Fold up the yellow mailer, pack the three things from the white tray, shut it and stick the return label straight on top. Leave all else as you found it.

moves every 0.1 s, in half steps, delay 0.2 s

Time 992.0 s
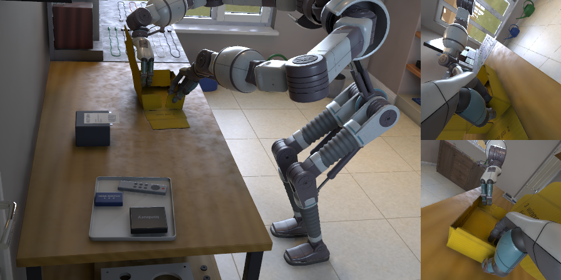C528 R455702751502599490520490403043t521526653i530590655m506590654e519635862 L487702705453588498526511404000t522451652i529434654m506435654e581626592

L472506490503510491500
L472508490503506486500e473466516
L478512492504502482500e472478517
L486514497504500484500e477490515
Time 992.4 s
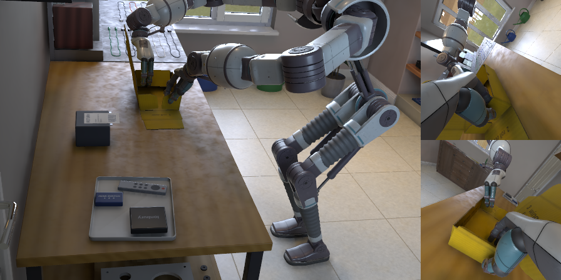C528 R455702751502599490520490402044t521526654i530590655m506590654e519635862 L482703703458591502520511403000t521451652i529434654m506434654e577619594

Rt500502499 L494518500502500488500
L500518500
L502516501
hold
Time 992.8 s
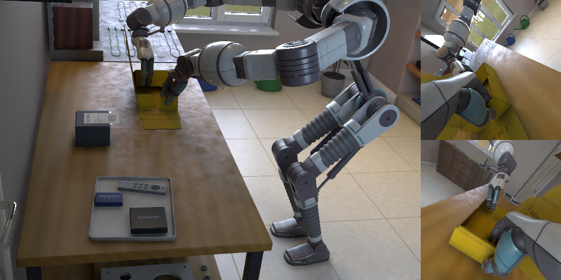C528 R455702751502599490520490402044t521525653i530590655m506590654e519635862 L481704703466594504521512403000t521451652i529435654m506434654e574618596

Rt500503500
hold
R499502502t501504500i500498500m500499500
R499504504498500499500t501510498i500493499m500497499
R498506506t502517497i500489498m500495499
R497506507498502499500t502517497i500489498m500494499
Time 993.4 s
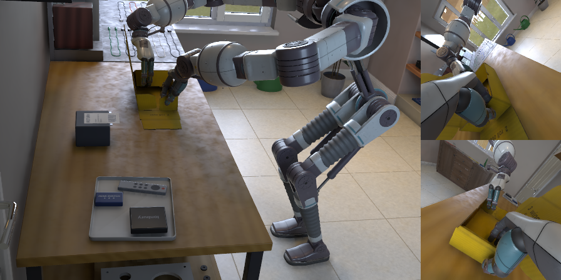C528 R455702751502599489520489403042t521526653i530589655m506589654e519635863 L481704703466594504521512403000t521451652i529435654m506434654e574618596

R498506506498502499500t502516497i500490498m500495499
Ri500490498m500495499 Lt507461480m501516492
R499506502t502514497i500489498m500494499
R499506502
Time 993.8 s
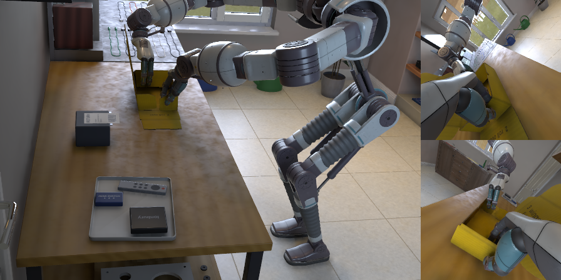C528 R455703752502599488519488403033t521532652i530585654m506586654e520636864 L481704703466594504521512403000t521451652i529435654m505434654e574618596

R499506504
hold
hold
hold
hold
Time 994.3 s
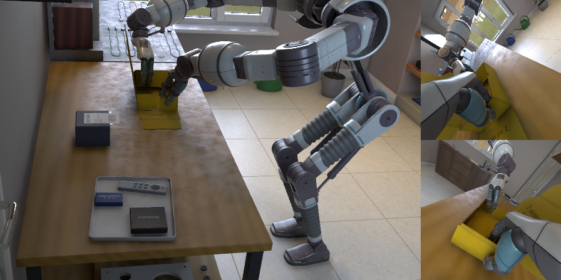C528 R455703753502599488519488403032t521533652i530585655m506585654e520636864 L481704703466594504521512403000t520451652i529435654m503434654e574618596

hold
L500508500500500500500
L498502499499502502500
L502498501497500507500
L507492503498500512500
L509492503497500514500
L506494500498500510500t505469486i500521490m504512493
L504498501500500506500t501489496i500508497m502504498
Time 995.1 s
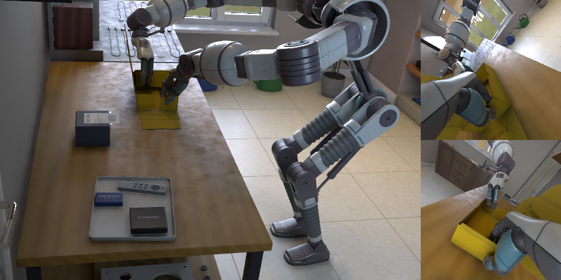C528 R455703753502599488519488403031t521533652i530585654m506585654e520636864 L482702703461592503519511403000t521451652i529435654m503435654e576617595

L499500502t500501500i501500500m499500500
Li501499500m498499500
Lm499499500
Lt500499500i500499500m500499500
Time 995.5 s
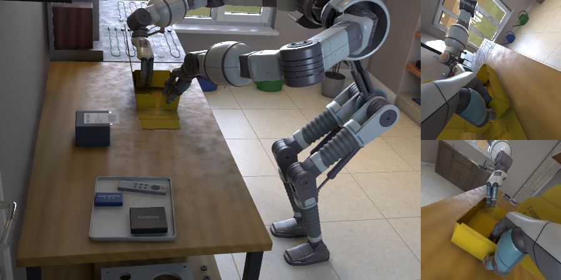C528 R455703753502599488519488403031t521533652i530585655m506585654e520636864 L482702703457590502519512403000t521454653i529434655m503434654e576617594

Lt500502500i500497500m500497500
Lt500502499
Lm499497500
Lm500498500
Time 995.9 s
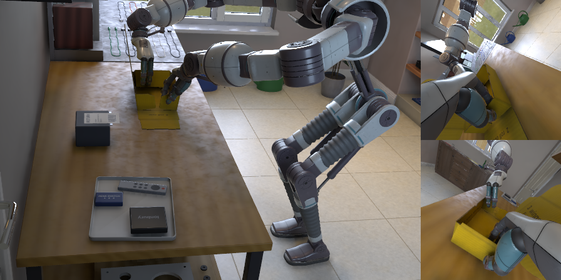C528 R455703753502599488519488403031t522533652i530585654m506585654e520636864 L482702703457590502519512403003t521455653i529431655m503432654e576617594

Lt500502501i500497500m502496500
Ri499489497m501494498 L498500499
Lt501502501i501497500m502497500
L496500499t501503500i501496500m501496500
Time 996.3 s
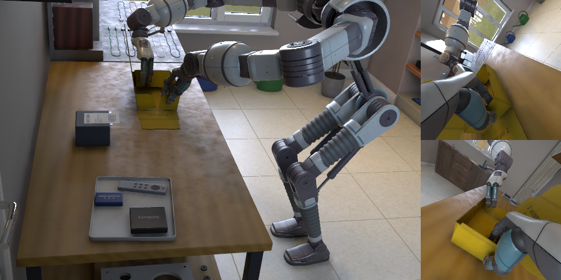C528 R455703753502599488519488403031t522533652i530585654m506585654e520636864 L482702703457590502519512403008t521457653i529429655m504428654e576617594

Lm501497500
hold
L494502500i500498500e494494504
L468500494497502503500t500501500m500499500e483492511
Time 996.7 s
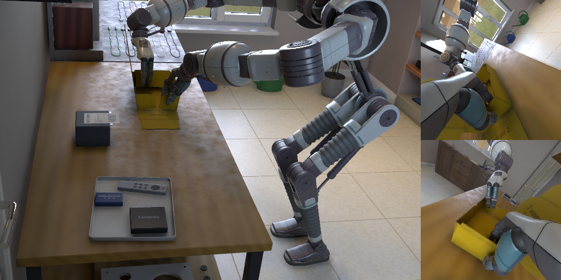C528 R455703753502599488519488403031t521533652i530584654m506585654e520636864 L481702703457590502519512403015t521460653i530425654m505424654e576617594

L438500488495504509500t500502500i500498500m500498500e475496516
L422500486494506511500e468508522
L424500487496506511500e471512521
L450500490497504507500
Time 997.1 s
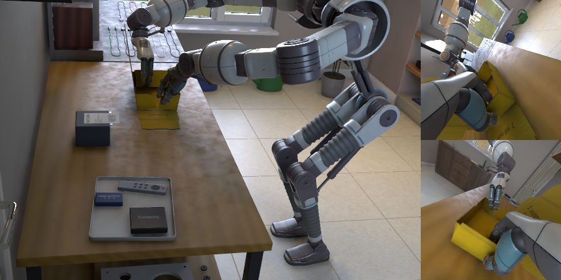C528 R455703753502599488519488403031t521533652i530584654m506584654e520636864 L473702701454589501517510402018t521461653i530423654m505422654e572617597

hold
L498498499
hold
L498500499t500499500i500501500m500502500
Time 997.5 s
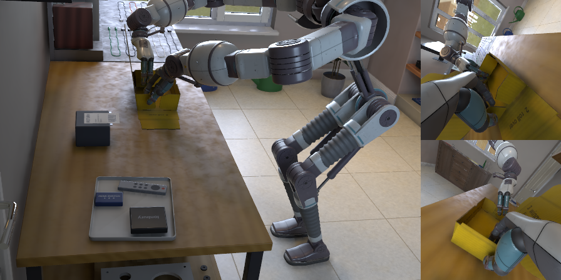C528 R455703753503599488519488403031t521533652i530584654m506584654e520636864 L465702700450587501514509401020t521462653i530422655m505422654e569618599

L494502500500502500500t500496499i500502499
L491500501t501488497i499508498m501504499
L494502500500502500500t500498500i500502500m500502500
Lt500499501i500502501m500505500
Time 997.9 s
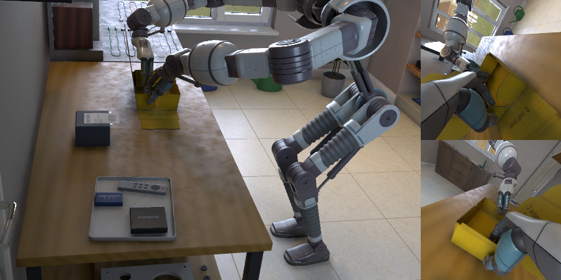C528 R455703753502599488519488403031t521533652i530584654m506584654e520636864 L464701700450587501513509401016t521460653i530424654m505423654e569619599

L500500500i500501502
Lt500499501i500503500m500505500
Lt500496500i500506500m500505500
Lt500496500i500506500m500505500
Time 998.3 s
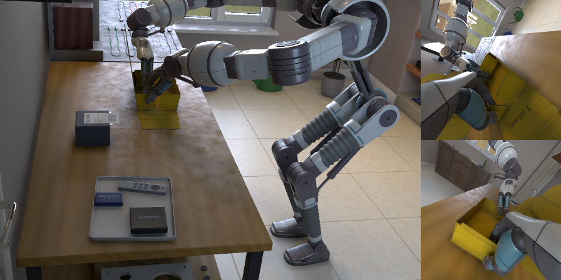C528 R455703753502599488519488403031t521533652i530584654m506584654e520636864 L463701700450587501513509401009t521457653i530427655m506428654e569619600

Lt500495500i500505500m500505500
Lt500498500i500505500m500501500
Lt501488496i500508497m501504498
Lt503476490i499516493m501508496
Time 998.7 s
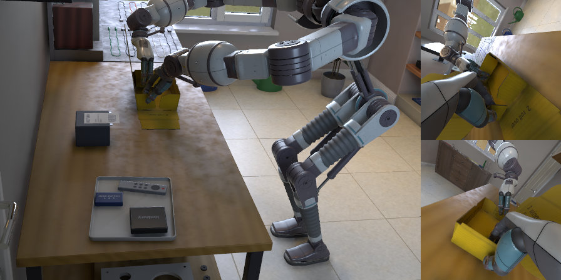C528 R455703753502599488519488403031t521533652i530584654m506584654e520636864 L464701700450587501513509401001t521454654i530433655m506433655e569619600

Lt504467485i499521489m501511494
hold
Lt504468486i500522490m500512494
Li501522490
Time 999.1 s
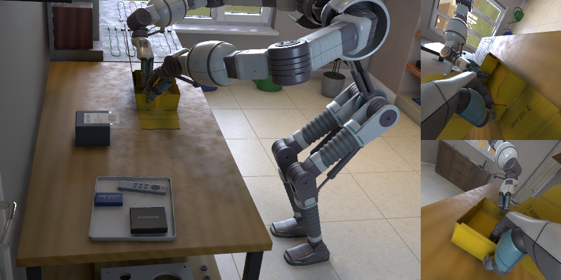C528 R455703753503599488519488403031t521533652i530584654m506584654e520636864 L463701700450587501513509401000t521451652i528435654m506433654e569619600

Lm501512494
Rt501512498i500490498
hold
L498500499502498501500
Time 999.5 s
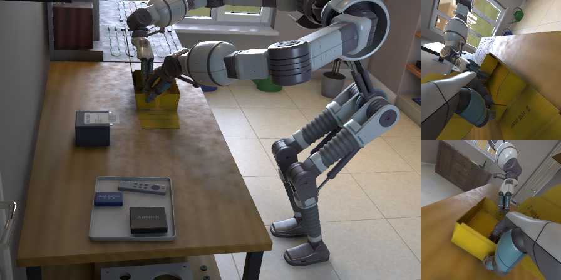C528 R455703753503599488519488403031t521533652i530584654m506584654e520636864 L463701700450587501513509401000t521451653i529435654m506433654e569619600

L498502499502496501500
hold
L498500499502498501500
L500502500501496503500
L506508500501496509500
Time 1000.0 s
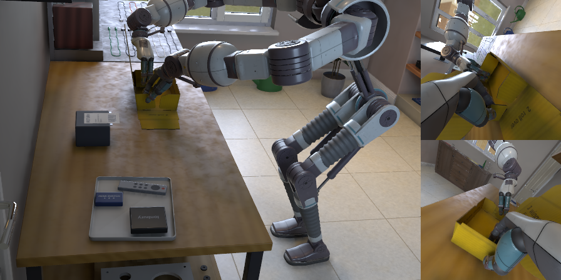C528 R455703753502599488519488403031t521533653i530584654m506584654e520636864 L463701700450586501514510401000t521451653i529435654m506433654e569619599

L516516504498496516500
L519524505499498521500e525538484
Rt501510498i500491498 L518534504497500518500e530566483
Rt501510498i500492498m499495498 L511534500498500512500
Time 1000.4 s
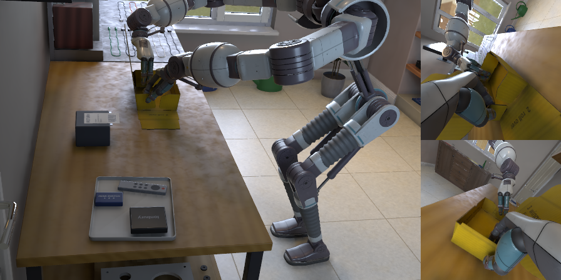C528 R455703753503599488519488403030t521533653i530584654m506584654e520636864 L465702700443582500516511402000t521451652i529435654m506433655e572620597

R498508499t501509498i500493498m499496498 L506530500
Ri500494498
Rt501508498
Rt501511498i500493498
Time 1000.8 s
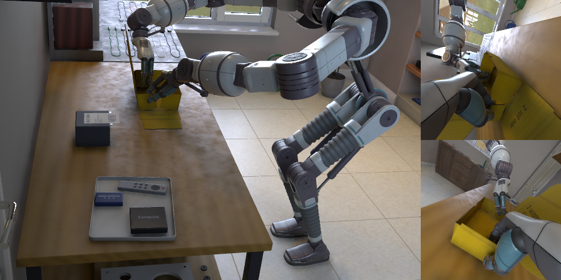C528 R455703753502599488519488403030t521533653i530583654m506583653e520636864 L466703700436577499515512402000t517450652i529435654m506433655e575627596

R498504499t501510498
R498500499t501508498i500494499m500497499
R498498499t501507499i500495499
Ri500496499
Rt501508499i500494499m501496500
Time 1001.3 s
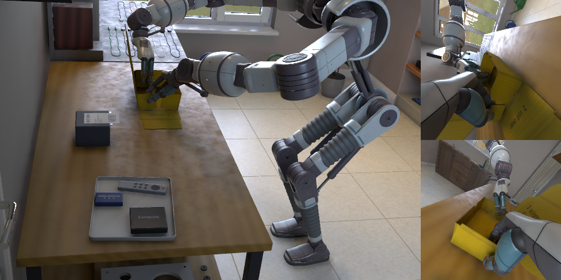C528 R455703753502599488519488403030t521532653i530583654m505583653e520636864 L466703700436577499515512402000t517450652i529435654m506433655e575628596

hold
hold
hold
Rt500504499i500498500m500499500
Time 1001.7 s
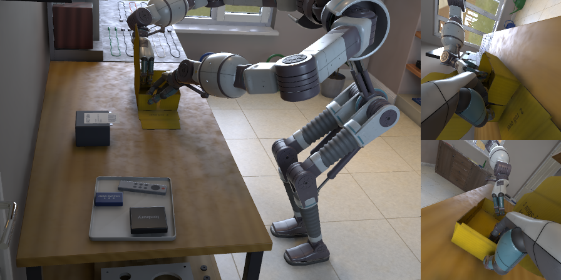C528 R455702753503599488519488403027t521533653i530581654m506581653e520636864 L466704700436577499515511402000t517450652i529434655m506433654e575629596

Rt500503499i500499500m499500500
Ri499500500m500501500
R497502497t500502500
Rt500502500
Rt500502500m500501501
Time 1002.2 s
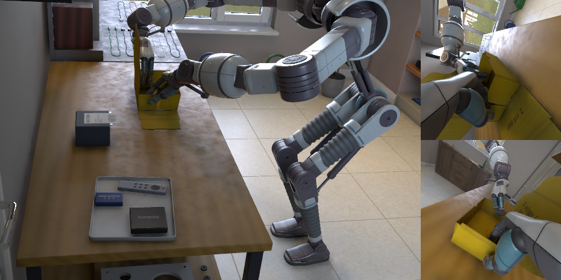C528 R455702753503599488519488403028t521532653i530581654m506582654e520636864 L466704700436577499515511402000t517450652i529434655m506433654e575629596

Rt500502500i501500500
hold
R498504499t500504499m500499500
R497506501t501509498i500497499m500498499
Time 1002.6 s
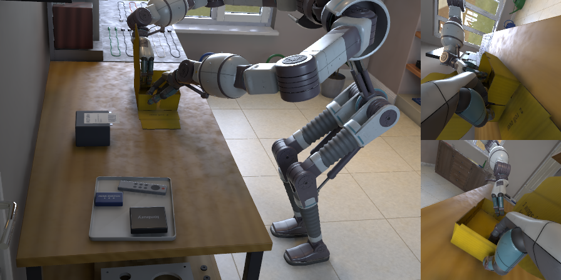C528 R455702753503599488519488403031t521531653i530582654m506583654e520636864 L466704700436577499515511402000t517450652i529434655m506433654e575629596

R497508503t501514497i500493499m500496499
R497508503t502523494i499487497m500493498
R497508503500502500500t503534488i499479493m500489496
R497508503t505541482i499474489m500487494
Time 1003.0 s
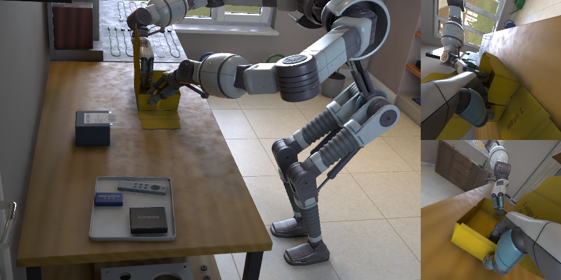C528 R455703753503599488519488403025t522535653i530580654m506581654e520636864 L466704700436577499515511402000t517450652i529434655m506433654e575629596

R497508501i500474489
R498506499503500499500m501488495
R498506499t506540481i499472488m501487494
R497508501504500501500t506542480i498470487m501486494
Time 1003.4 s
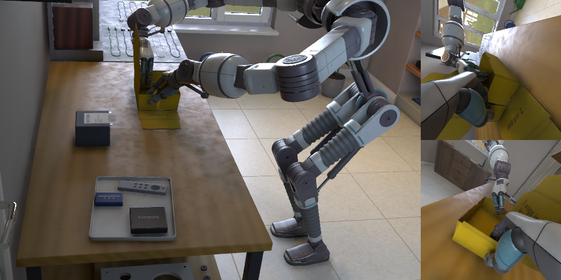C528 R455703754502599488518488402018t521540651i531578654m506579653e520636864 L466704700436577499515511402000t517450652i529434655m506433654e575629596

R497508501506500502500t505542479i498470486
R497508503t506542479
R499508504504498500500e495490496
R500510506504498500500i488473487
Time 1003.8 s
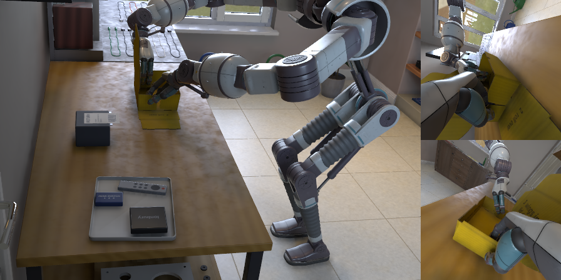C528 R454703754502600491517491402016t523540651i538577653m507578653e520635864 L466704700436577499515511402000t517450652i529434655m506433654e575629596

L496514499
hold
R497510503
hold
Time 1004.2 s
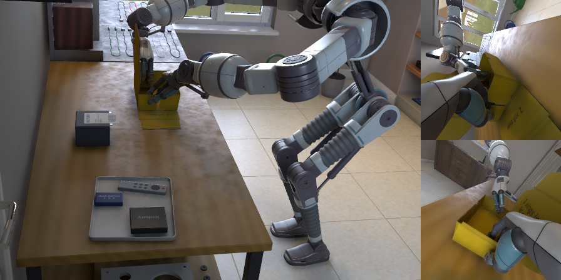C528 R455703754502600492517492402016t520541651i528577653m506578653e519634864 L466704700436576499515511402000t517450652i529434655m506433654e575628596

hold
R496506505498500499500
R496504505494500500500
R496502505490500498500
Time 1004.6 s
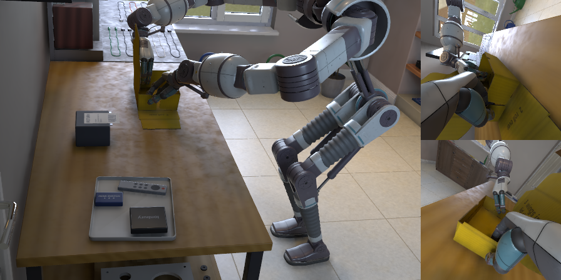C528 R455703754502600491518491402016t519541651i526577652m506578652e520634864 L466704700436576499515511402000t517450652i529434655m506433654e575628596

R494498504490500498500
hold
R497500503498502499500
R497500501
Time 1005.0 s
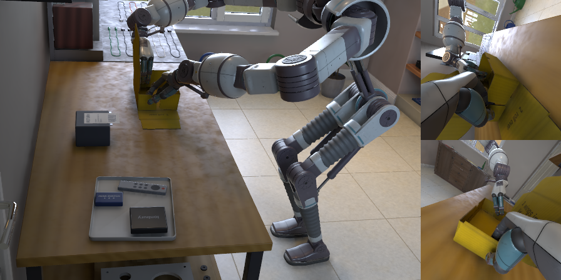C528 R454703755503599485518485403016t519541651i526577653m506578653e521637865 L466704701436577499515511402000t517450652i529434655m506433654e575628596

hold
hold
R498502499508500501500
R499502497516500504500
R500502496519500505500
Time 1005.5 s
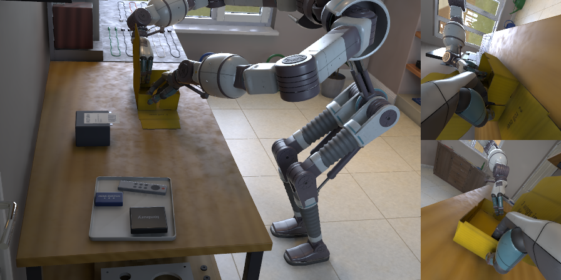C528 R454703755503599485518485403016t519541651i526577653m506578653e521636865 L466704701436576499515511402000t517450652i529434655m506433654e575628596

R499504497520500503500
R499504497522498504500t510542479i503471488
R499510497524498505500e482470479
R501516498522498504500 Lt507469486i500523489m500512495
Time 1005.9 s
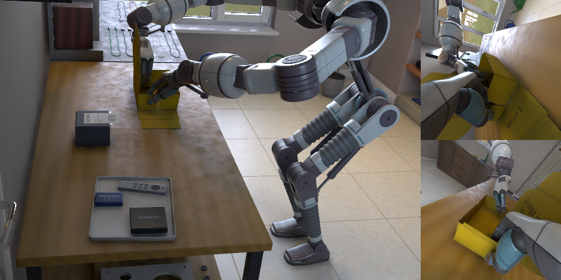C528 R454702755501600496518496402015t519541651i526577652m506578652e518632863 L466704700436576499515511402000t517450652i529434655m506433654e575628596

Rt503543478i490474489
Rt502546476i487476489m500491496
hold
hold
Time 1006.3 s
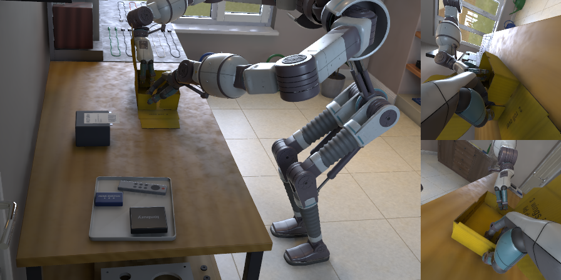C528 R454703754499600504517504402016t526539652i539574653m506576652e517630861 L466704701436577499515512402000t516450652i528435654m505432655e575628596

Rt508544477i500473488m500488495
hold
R498504499 L497508497
Rt503546477i490475489m500491497 L497502497500498496500
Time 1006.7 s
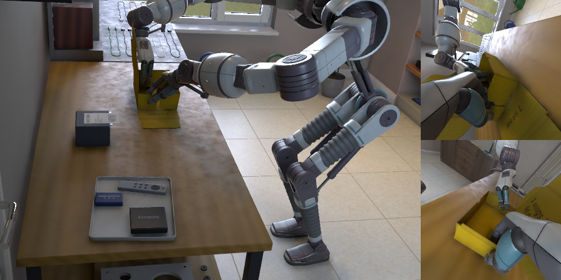C528 R454703755499600505519505402015t524539652i536575653m506576652e516630860 L466704701436577499515511402000t516450652i528435654m505432655e575628596

L493496497502498490500
L490494498502498484500t507477491i501517492m502510495
L493494497t502492498i501506498m501504499
Ri490474488 L496498499500498494500t499500500i500499500m499500500
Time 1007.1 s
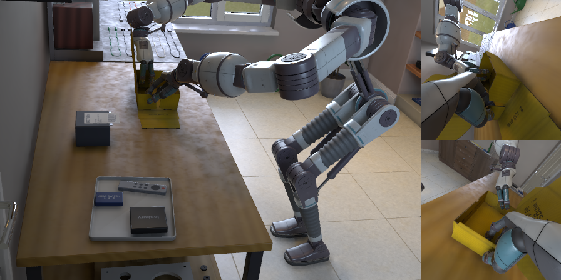C528 R454703754499600505518505402015t526539652i539574653m505575652e517629861 L465703700439579500516512402000t516450652i528435654m505432655e573623597

Lt499500500m499499500
L498500499m499500500
Ri504475489m502489495
L500494500501498498500t501500499i500499500m500500499
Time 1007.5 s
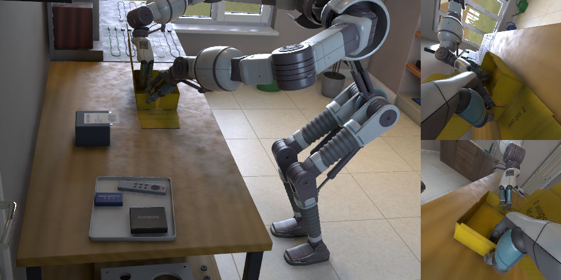C528 R454703755499600505519505402015t521540652i524575652m505576652e517630860 L465703700442582499517511402001t515453653i528433655m504430656e572621597

L506482502505494493500t501504499i499495500m500496499
L512466502508488490500t503501500i500497500m501498499
L516458504511486487500t502504500i500495500m501495499
Rt502545476i495474488m499490496 L516458504512484485500t503503501i502497500m501498500
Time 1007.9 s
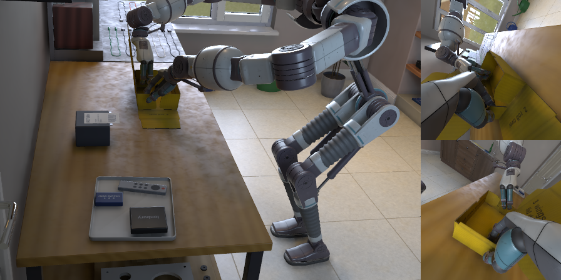C528 R454703755499600505519505402015t525540652i534575652m507576652e516629860 L466701700445583500520513403004t516454652i527431654m504428655e573621597

L516460504512484485500t503507501i502494500m501495500e512484492
L516462504512484485500t503504501i502497500m501499500
R499502502498500499500t507544477i505475490 L515474510514478486500t502506501i501495500m500496500
R499502502493500497500 L516488519514472486500t501502500i501498500m500499500
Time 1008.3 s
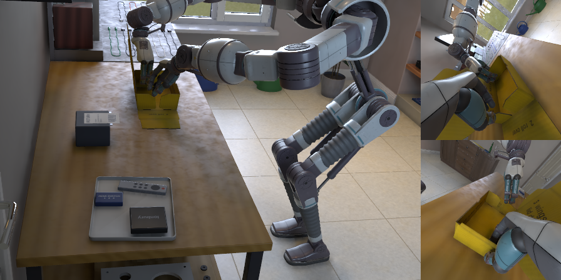C528 R454703755499600505519506402015t520540652i524575652m506576652e516629860 L469692701453588501533518407014t519459653i529426654m506424655e576618595

R499502504490500498500 L517494523513470488500t501505500i500495500m500496500
R499502504490500498500i500474488m501489496 L515492523513468488500t501501500i500499500m500499500
R501502503488500498500 L516494521513468488500t500505500i500496500m500496500
R501502503488500498500 L516494521515468488500t500502500i500498500m500498500
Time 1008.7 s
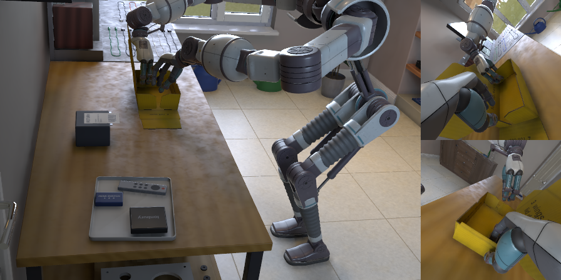C528 R454703755500600499519499402015t523541651i531576653m506577652e518632862 L473689705462592501552522417022t521464653i530421654m506421655e576624595

L517494523515468488500t500505500i500495500m500495500
L515494523513468488500t500501500i500498500m500498500e490524509
Rt503542479i497473488 L515494523513468488500t500504500i500496500m500496500e487520512
L512494524513468488500t500501500i500499500m500499500e484520513
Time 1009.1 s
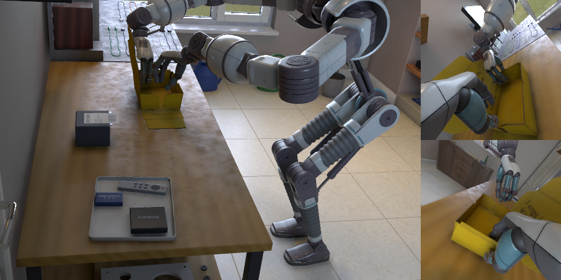C528 R454703755501600493519493402014t523542651i532576653m507578653e520634864 L477688709470595503571524434029t521467653i530418654m506417655e575631596

L514498526514468486500t500503500i500496500m500496500
L513498528514468486500t500501500i500499500m500499500
L512500532513468488500t500502500i500497500m500497500
Rt505543478m500486494 L508500535513470488500i500499500m500499500
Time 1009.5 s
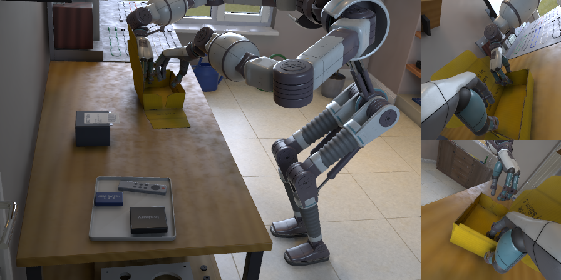C528 R454703755501600493519493402014t522541651i538573652m507578653e520634864 L480687714479597506587522455035t521470653i530415654m506414655e572636599

L508502535513470488500t501502500i500498500m500498500
L508502537513468488500
Rt506543478i490474488 L507504539513468488500e463518535
L507504539513468488500t500501500i500499500m500499500
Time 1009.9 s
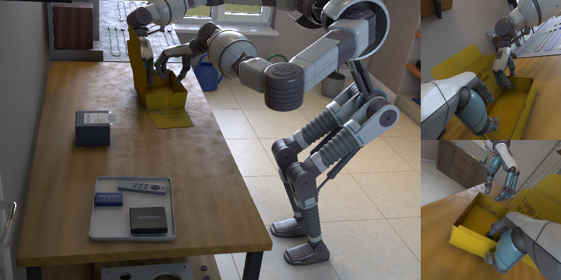C528 R454703755501600493518492402014t522541651i539573652m508578653e520634864 L483687721485598512596517478038t521471653i530413654m506412655e566641605

L507504539512468485500t500501500
Rt507543477i489475487 L509504538512468485500i500499500m500499500
L508502537513470488500t500501500
L505504543512472490500
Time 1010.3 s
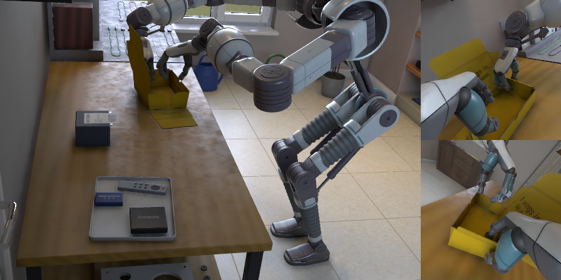C528 R454703755501600493519492402013t521541651i540572652m508578653e520634864 L484688730492598519600508502040t522472653i530411655m506411655e558645614

Rt511543478i494475488 L497508565507482492500e454516562
L488512589e440512580
L482512604e436510591
L486514600e446514589
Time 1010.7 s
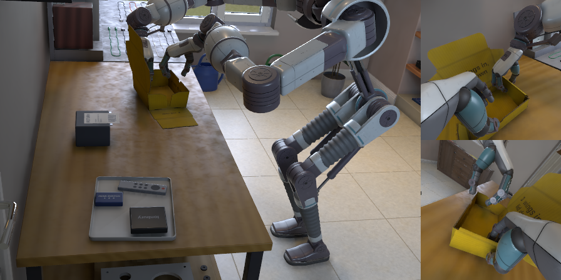C528 R454703755502600493519492402014t518542651i534573652m507579653e519634864 L485688741494597525598501519041t521473653i530411655m506411655e550649626

Rt513543478m500484493 L492506563e468510558
L497504525e488504521
L498500499
hold
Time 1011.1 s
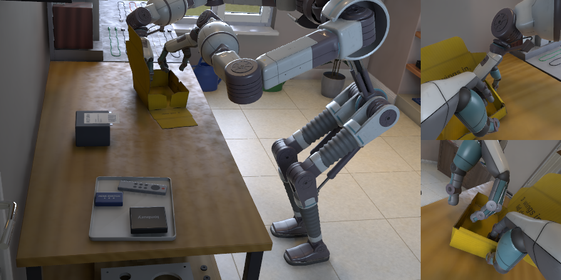C528 R454703755502600492519492402014t519542651i534573652m507579653e519634864 L482691758495597525598501518041t522473653i530411655m506411655e542651638

Rt514543477
hold
R498502499500504500500
R500502500500510500500
